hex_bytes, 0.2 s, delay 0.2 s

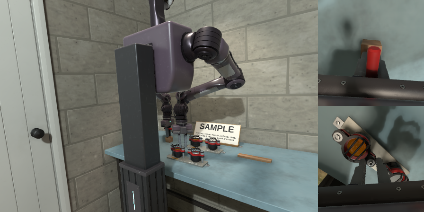R 114 352 1022, 0 100 -1, 99 0 10, 20. L 47 386 1371, 1 100 -1, -66 0 -75, 13. Base. Camera 439, -1 11 99, 100 7 0

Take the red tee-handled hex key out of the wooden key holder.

7FD813750800800800D198038017A7800800800FFF800800800
